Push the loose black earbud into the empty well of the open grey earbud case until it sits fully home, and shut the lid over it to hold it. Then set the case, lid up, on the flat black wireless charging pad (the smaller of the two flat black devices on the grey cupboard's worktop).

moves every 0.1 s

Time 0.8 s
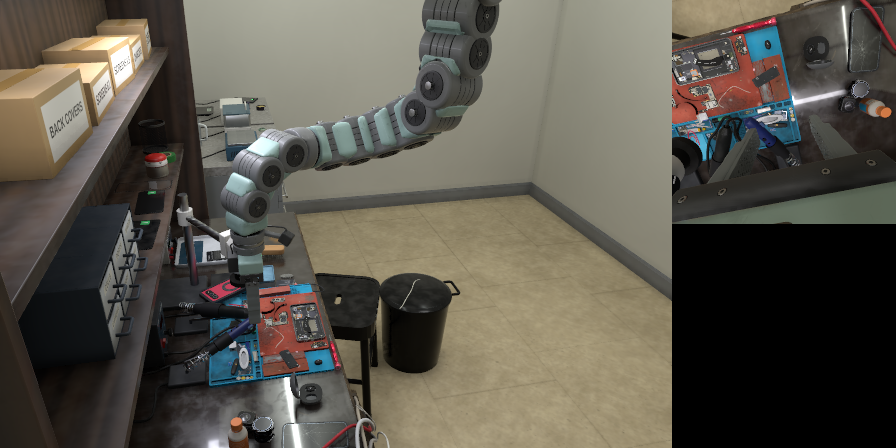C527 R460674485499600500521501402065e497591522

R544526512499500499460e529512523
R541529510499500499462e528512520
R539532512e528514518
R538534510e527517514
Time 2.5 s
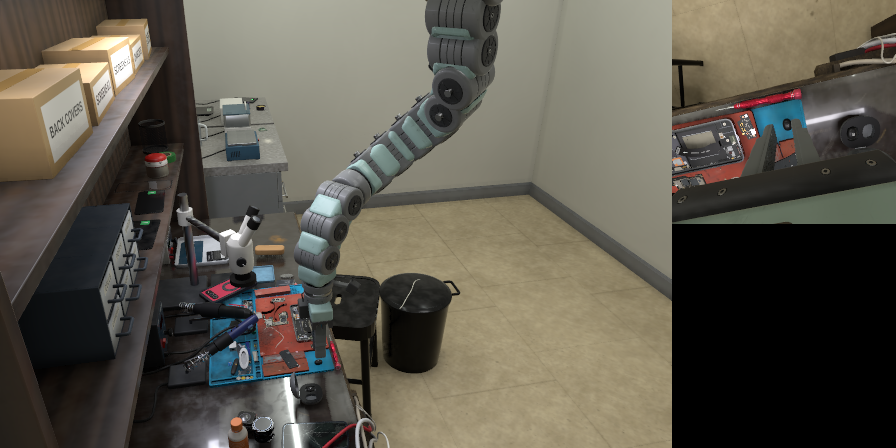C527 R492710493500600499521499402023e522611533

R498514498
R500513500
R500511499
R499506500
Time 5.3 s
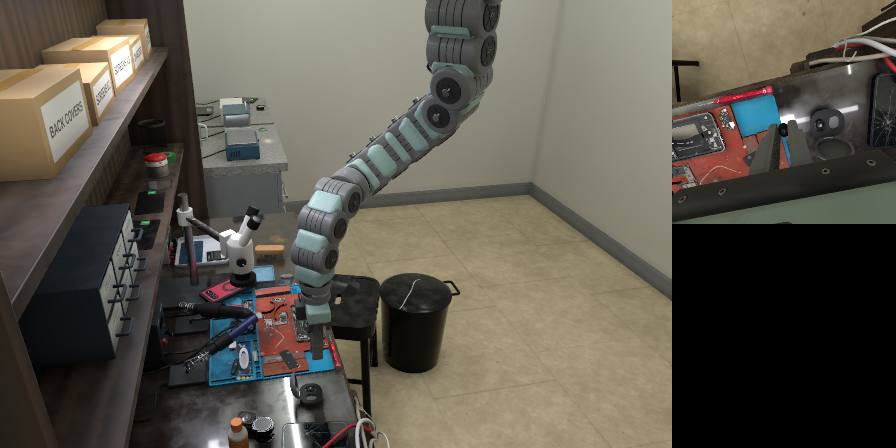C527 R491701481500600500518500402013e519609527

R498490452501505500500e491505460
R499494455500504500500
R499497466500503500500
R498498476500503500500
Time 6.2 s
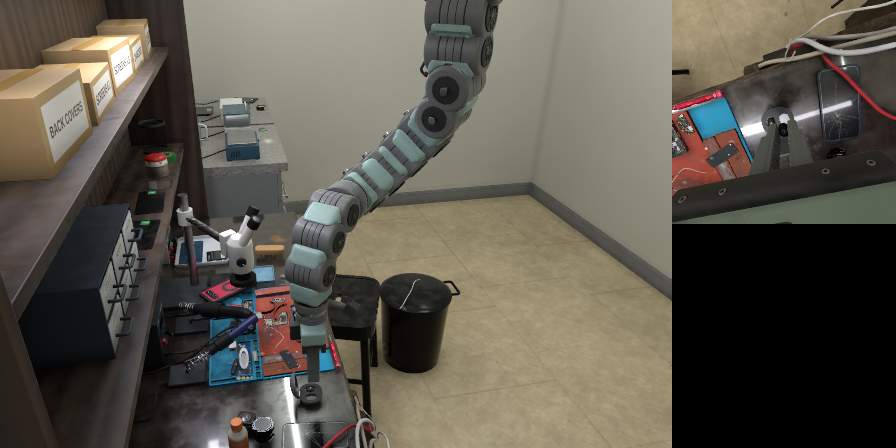C527 R490699462500600500512500401013e516611509

R499509500
R497519500
R497523499500499500500
R496521499
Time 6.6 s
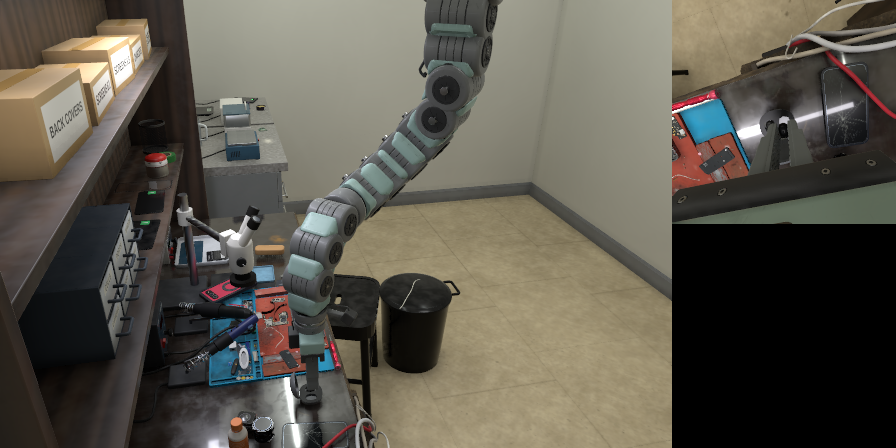C527 R490704462501600501512501401013e516614506

R497516499
R498512500
R499509500
R500508499
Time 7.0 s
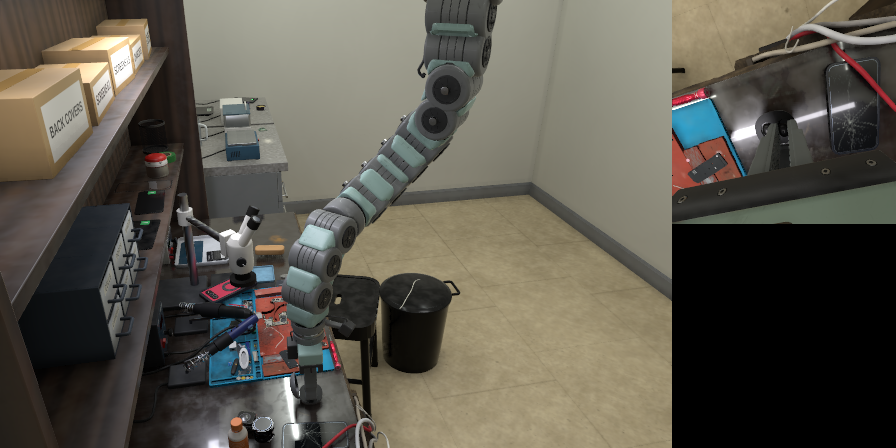C527 R489711462500600500513500401013e517616504

hold
hold
hold
hold
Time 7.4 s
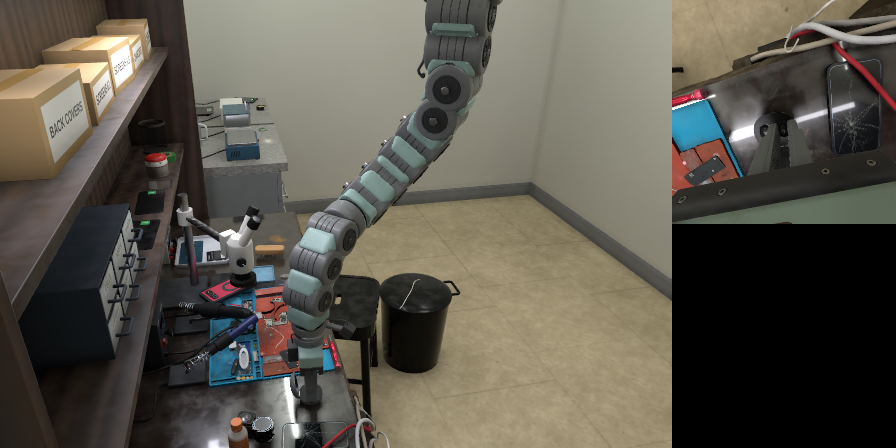C527 R489713462500600500513500401013e517616504

hold
R500500500500500500510
R500500500500500500505
hold
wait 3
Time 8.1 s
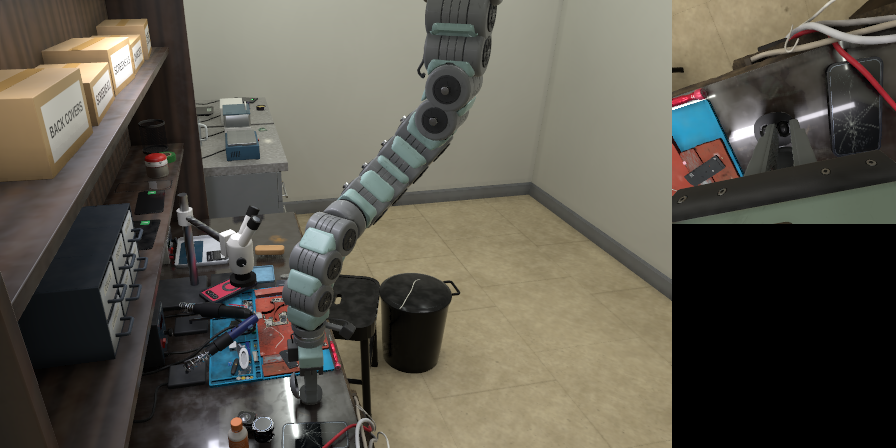C527 R489713462500600500513500401018e517616504

R500499500
R500497500
R500496501500500500489
hold
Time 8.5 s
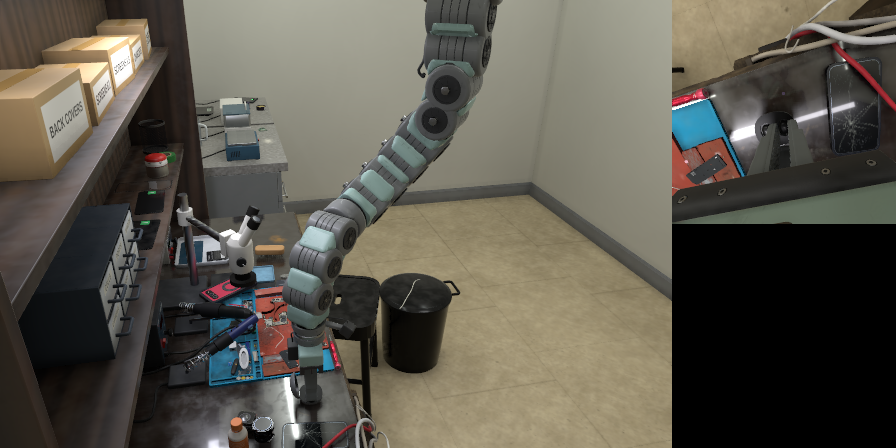C527 R489712462500600500513500401014e517616504

hold
hold
R500501499
R500502499
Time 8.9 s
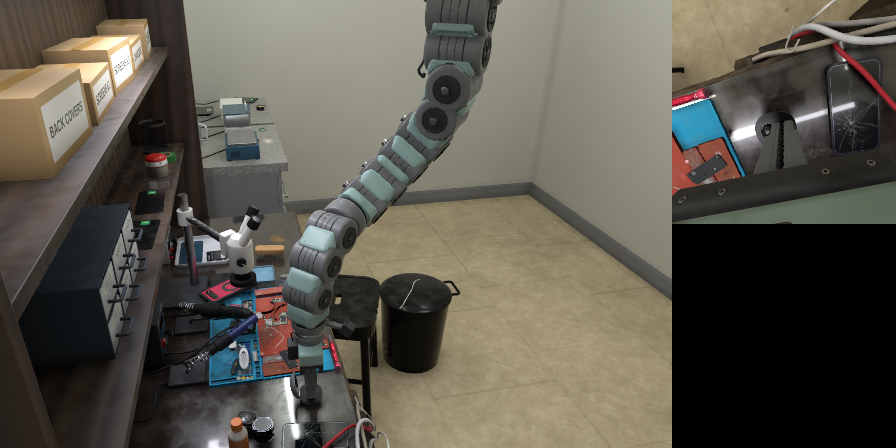C527 R489712462500600500513500401004e517616504

R500503499
R500503500
R500503501
hold
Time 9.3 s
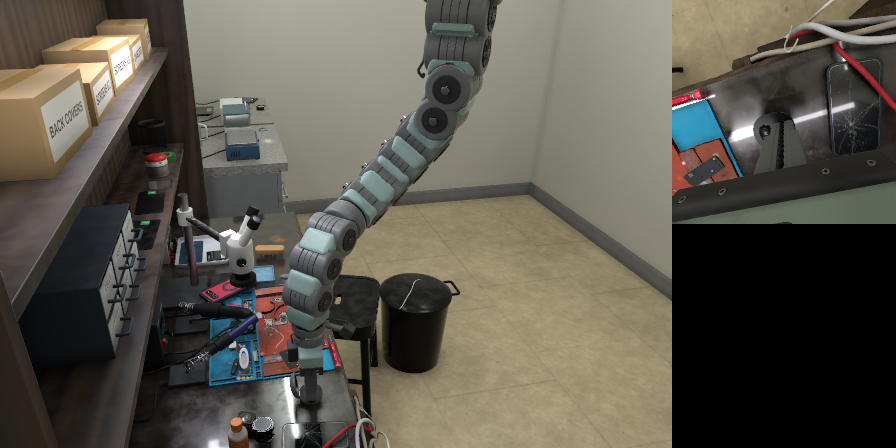C527 R489713462500600500513500401004e517616504

R500496501
R500486502
R497477503500500502500e497490513
R493473503499500506500e499488518
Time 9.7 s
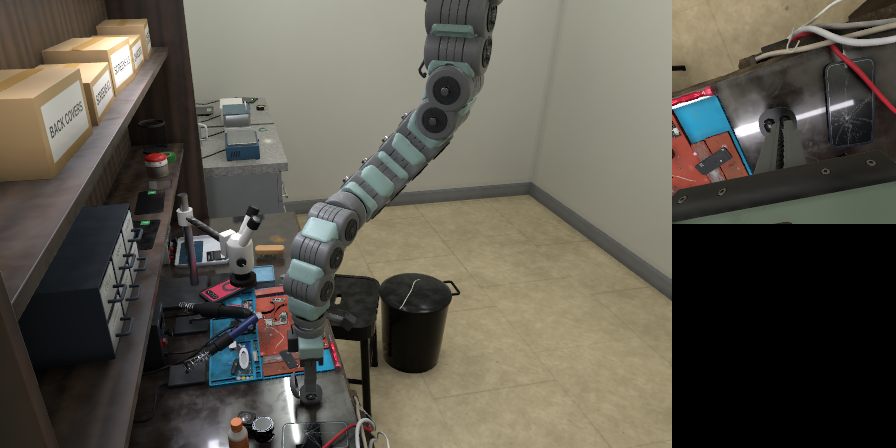C527 R488706463498600500513500401004e517614507

R491475505499500508500
R493479505499500507500
R495486504499500505500
R497493501
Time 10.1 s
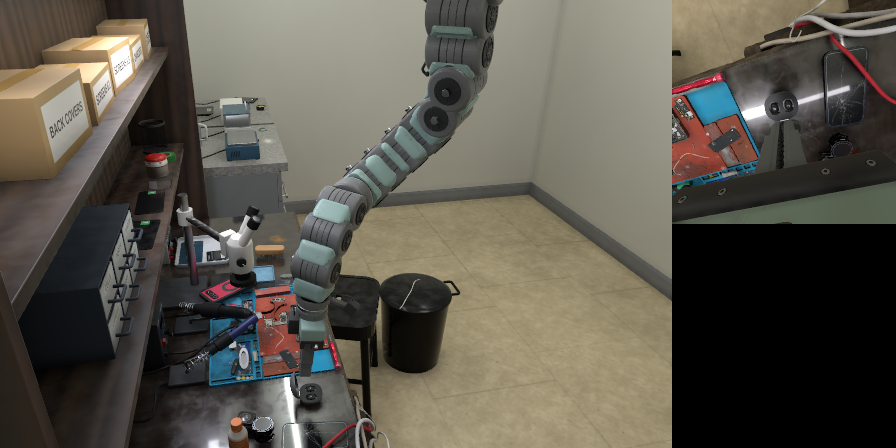C527 R486698465489599499513500401004e518611513

hold
hold
R500500500
R498499500500500501500
R492498499500500504500
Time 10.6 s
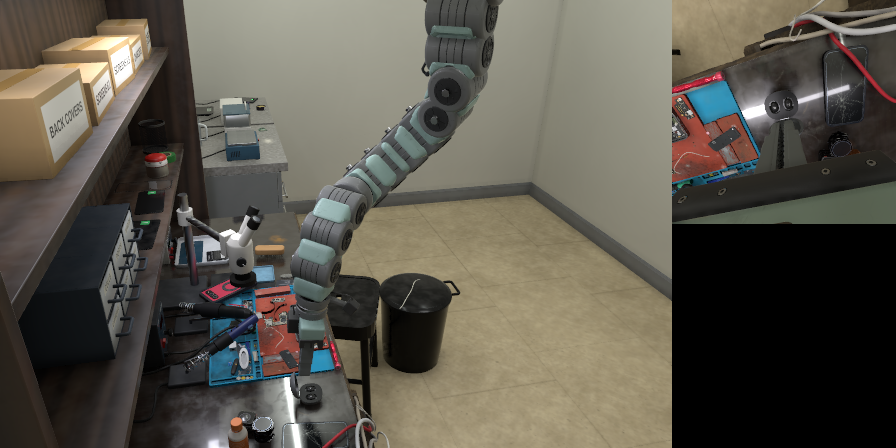C527 R485698465488599499513500401004e518610514

R484497498499501506500
R477498497499501506500
R473500497
R477505497
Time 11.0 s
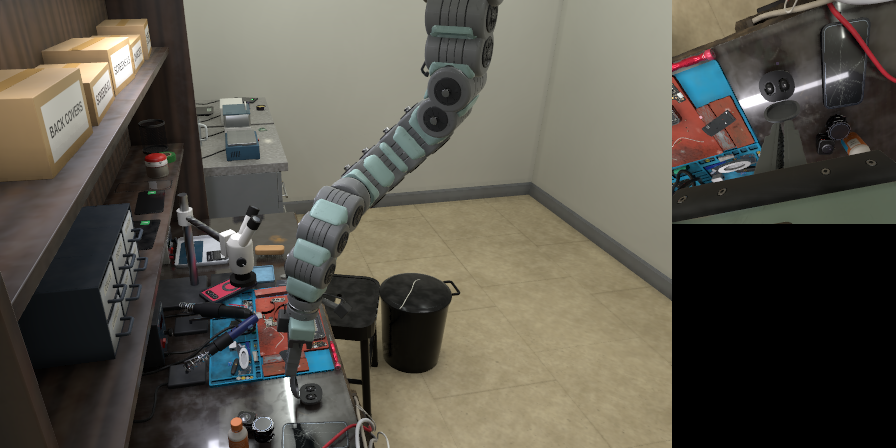C527 R477698464481598498512500401004e516610512

R484509498
R499511500
R509510503500500501500
R517507503
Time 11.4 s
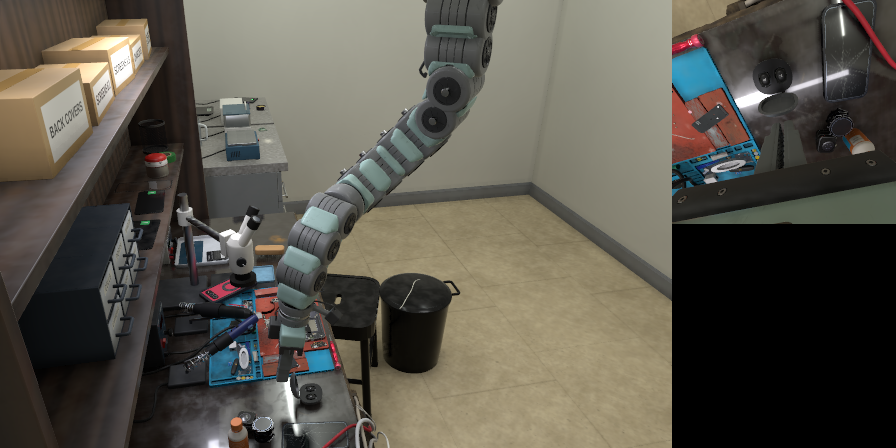C527 R474701463481598498512500401004e516612510

R520504503e510501508
R520504503
R519505502
R518508501
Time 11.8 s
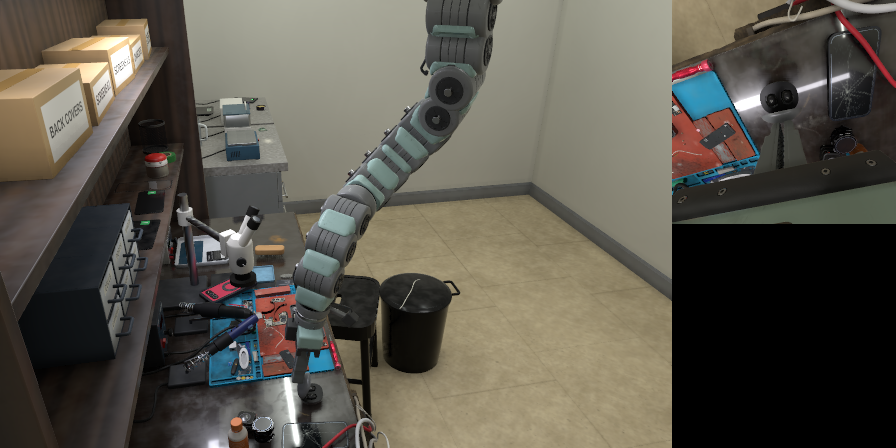C527 R481703465480598498512500401004e520613513

R515510501
R511511501
R507510500
R503507500
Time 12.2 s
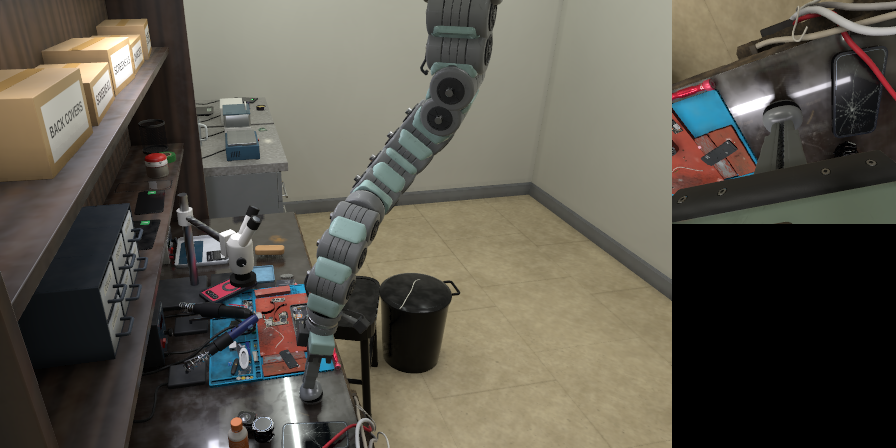C527 R487707465480598498512500401004e524615514

R501505500
R501503501
hold
R502497501
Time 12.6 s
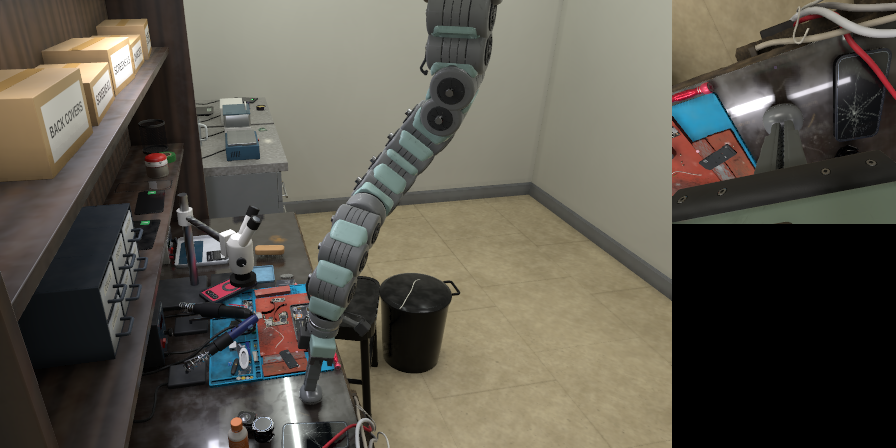C527 R488709465480598498512500401004e524616514

R502494500500500500540
R502496500500500500540
R500498499500500501540
R500499499500500503540
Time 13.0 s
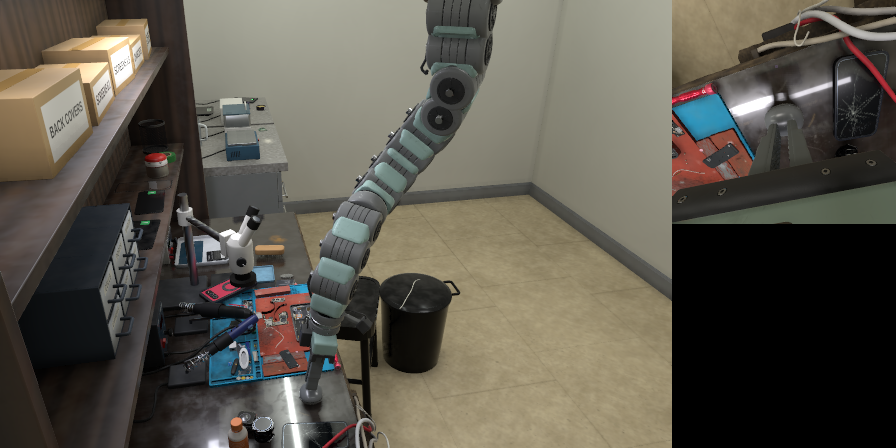C527 R488708466480598498512500401017e525616514

R500499499499500504540
R501500499499500504540
R501500500499500504539
R502500501500500505500
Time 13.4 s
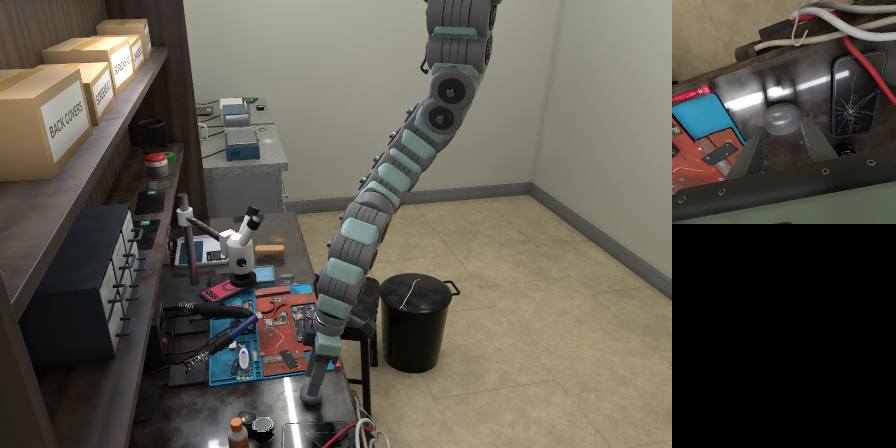C527 R489707465474597496512500401051e527616516

R502500502500500505500
R502500501500500505500
R502500502500500504500
R502500501499500504500
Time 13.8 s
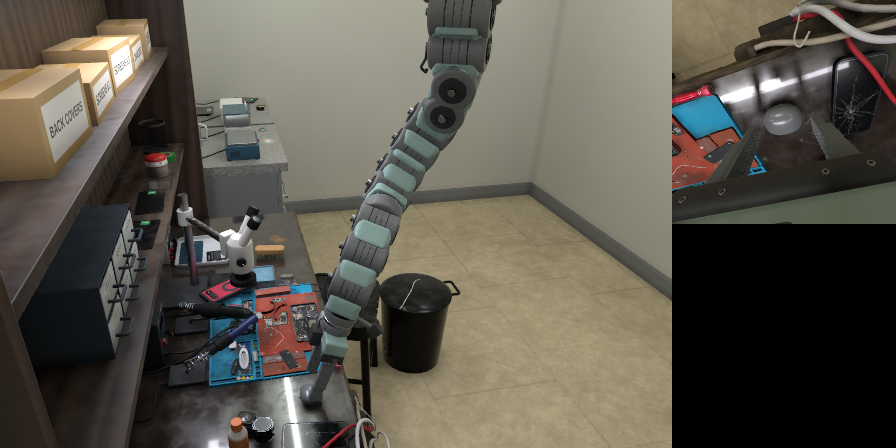C527 R489707465467594496512500401074e531618517

R502500500499500505500
R502500500499500505500
R502499499499500504500
R502499500500500504500e504501503
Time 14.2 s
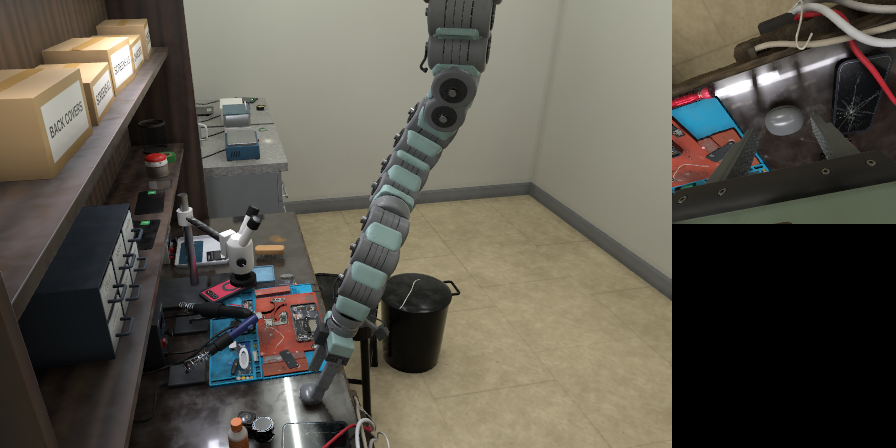C527 R490707466461592495512500401074e535619518

R502499499500500505500
R502499500499500505500
R503500501499500505500
R503500501500500504500
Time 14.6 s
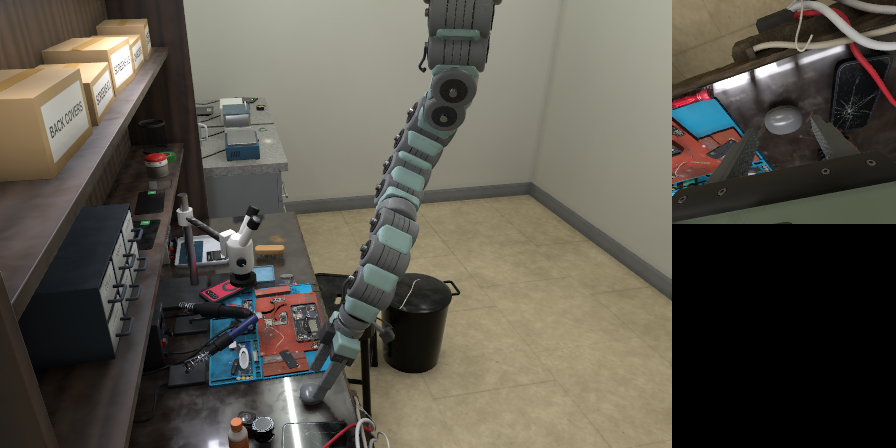C527 R491707466455589495512500401074e538620520

R502499500500500504500
R501499500499500505500
R503500501499500505500
R503500500499500504500
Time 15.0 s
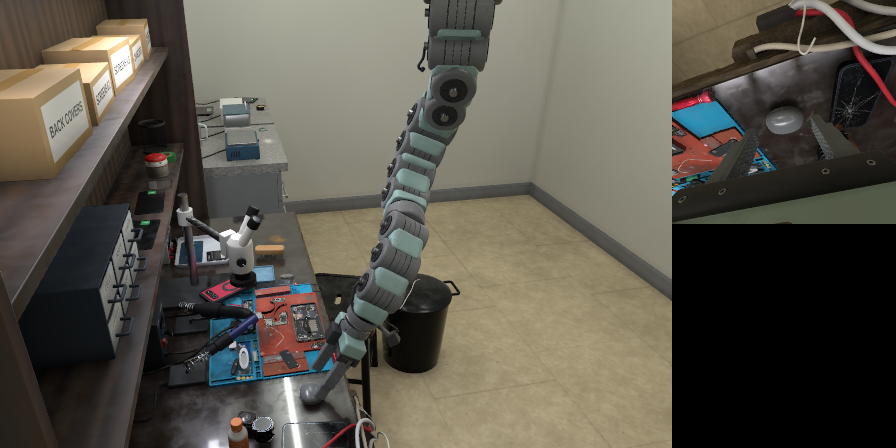C527 R492707466449586494512500401074e541622520

R502499499500499504500
R502499499500500504500
R502499499499500504500
hold
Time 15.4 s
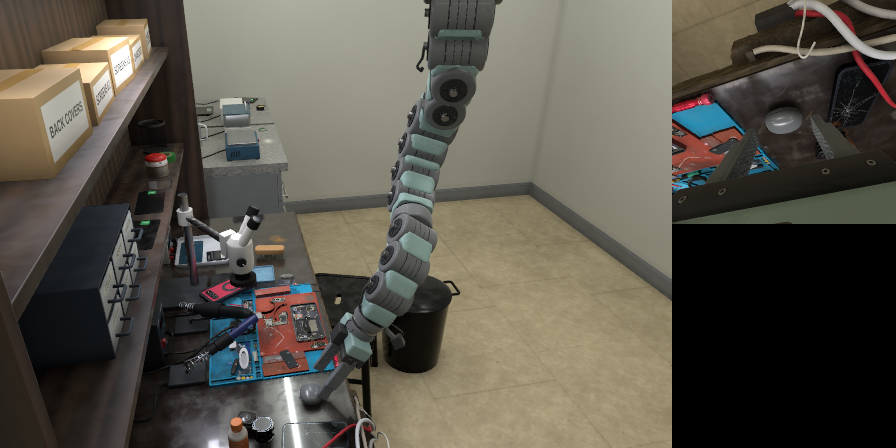C527 R493706466445583493512500401074e544623521

R500500501500500501500
hold
hold
R496507499
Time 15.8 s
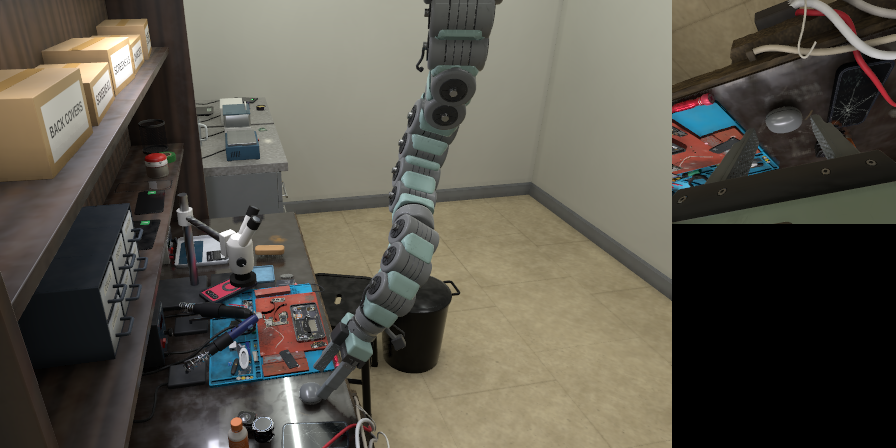C527 R493706466444583493512500401074e545623521

R492514499
R491515499
R492513501
R493511500
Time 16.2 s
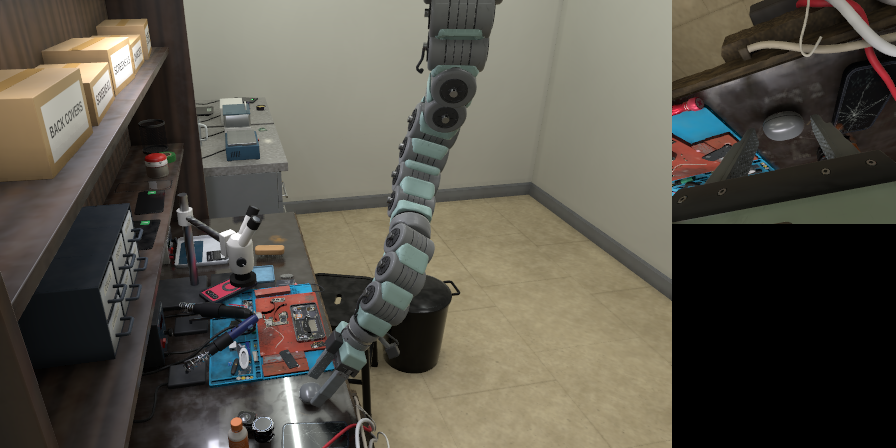C527 R490712465444582493512500401074e544625518

R494509500
R497505499
hold
hold
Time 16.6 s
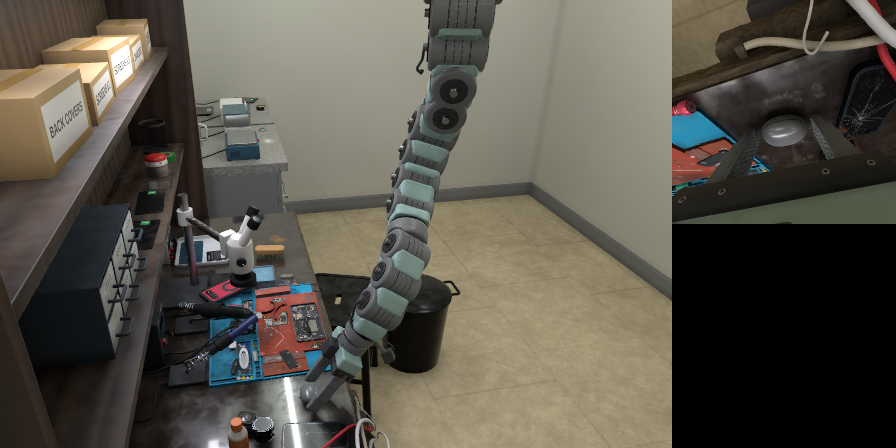C527 R488715465444582493512500401074e543626516

R500500500500499500481
R500500500
R500500500500500500500
hold
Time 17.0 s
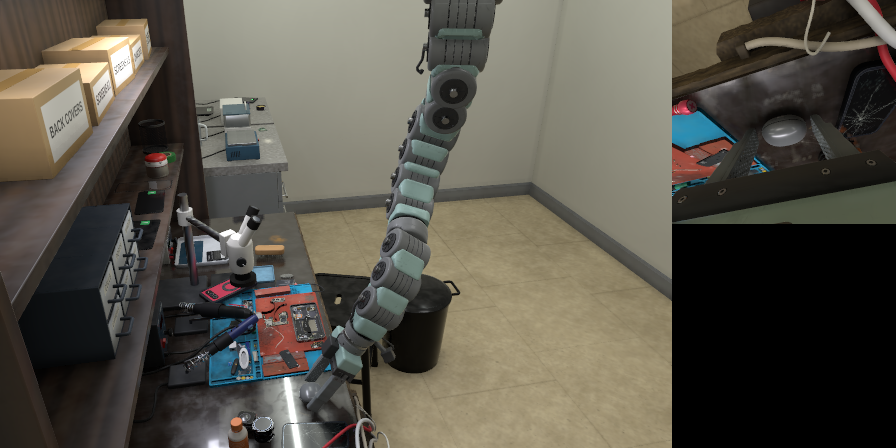C527 R488715465444582493513500401069e543626517

hold
hold
R500500500500500500497
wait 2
R500490501
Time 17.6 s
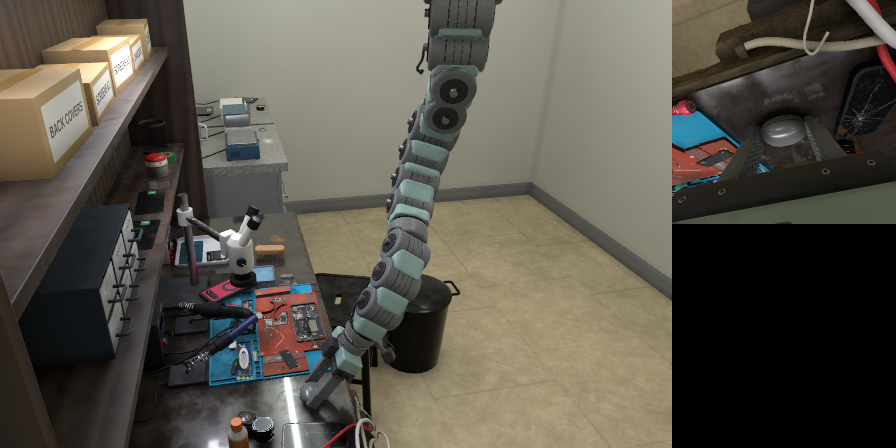C527 R488715465444582493513500401057e543626517

R500480504e494491511
R500476513500501500500e494488518
R500479523500502500500e497488524
R501484535501506500500e503490527
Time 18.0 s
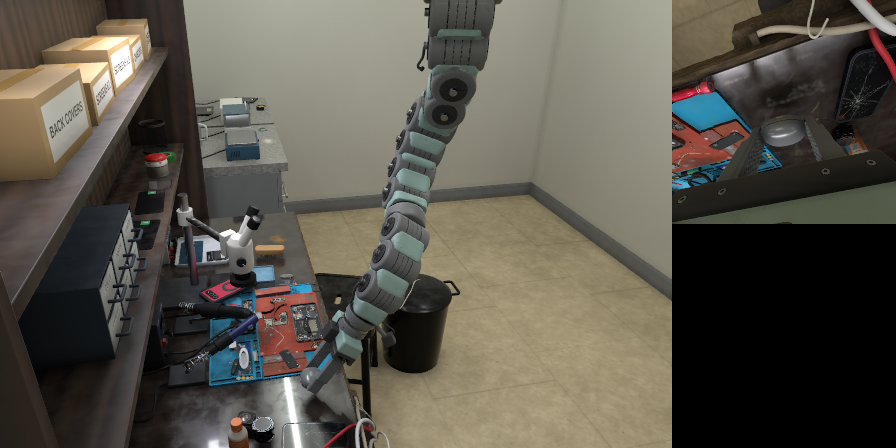C527 R488707468444583493512499401057e541621524

R500488543501509501500e506491529
R501489549500510501500
R501490554500510500500
R500489555500509500500
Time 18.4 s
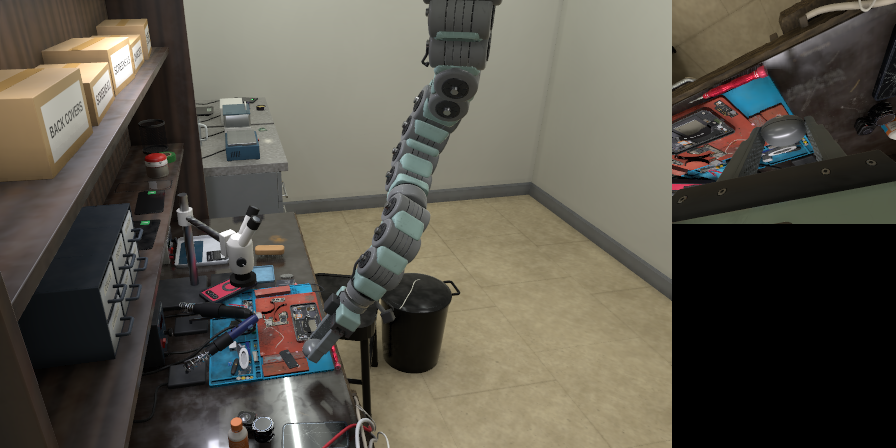C527 R489701486444583500500500400057e545617537

R499489556501509501500e508482535
R498488556501509501500e506479533
R497486555500509501500e506476531
R495485552500508500500
